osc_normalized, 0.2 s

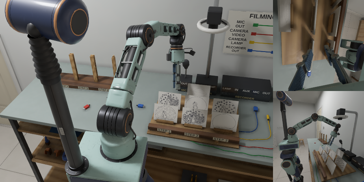R 514 -195 161, -45 -6 -89, -85 -28 45, 42. Base. Camera -656 -246 1021, 77 18 -61, 18 -98 -5

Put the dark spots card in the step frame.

[-0.007, -0.301, -0.015, -0.031, 0.038, -0.118, 0.39, 0.000, 0.000, 0.000]
